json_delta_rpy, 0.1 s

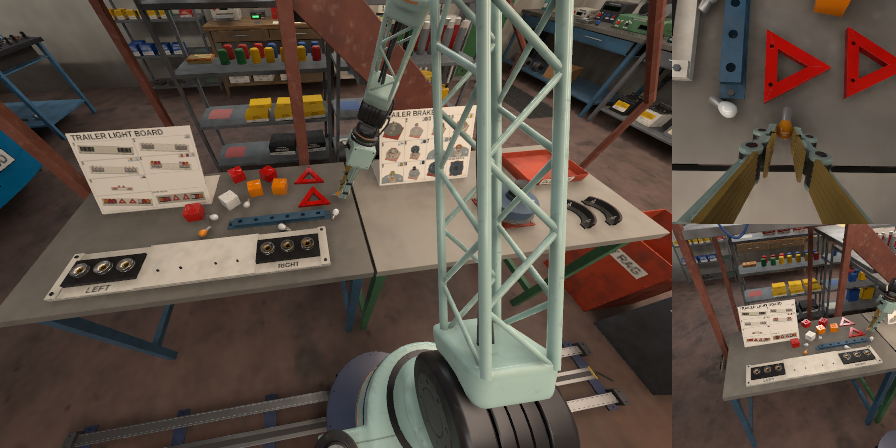R 745 63 39, 3 26 -97, 99 -12 0, 24. Base. Camera 56 198 675, 63 -9 -77, -15 -99 0

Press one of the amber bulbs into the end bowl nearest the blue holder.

{"arm": {"position": {"x": -14.8, "y": 11.9, "z": 11.3}, "rotation": {"roll": -1.8, "pitch": 3.2, "yaw": -0.1}, "grip": 0.08}}
